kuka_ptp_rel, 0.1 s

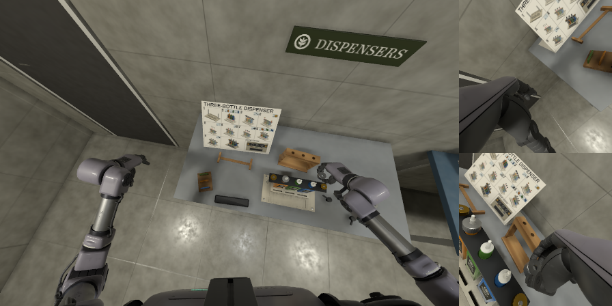R joints -34 59 116 33 -38 24, 367 -451 193, -1 -2 -100, 99 15 -2, 25, tips 15 27 124, 22 68 125, 5 67 125, -12 43 56, -28 40 51. L joints -6 35 122 29 -89 -2, 394 404 240, -22 22 -95, -92 26 28, 96, tips 15 12 123, 26 -105 124, 5 -106 125, -16 -106 122, -40 -102 103. Torso joints 729. Base. Camera 216 -2 916, 36 -1 -93, -3 -100 0

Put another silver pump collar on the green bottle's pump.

R: PTP_REL {A1 -0.24, A2 0.05, A3 3.35, A4 1.99, A5 -1.14, A6 -4.33}
R: GRIP(10.2)
R: SET_thumb({thumb_x -0.5, thumb_y -2.4, thumb_z 1.0})
R: SET_middle({middle_x 0.0, middle_y 1.2, middle_z 0.2})
L: PTP_REL {A1 -0.02, A2 0.08, A3 0.02, A4 0.05, A5 0.02, A6 0.04}
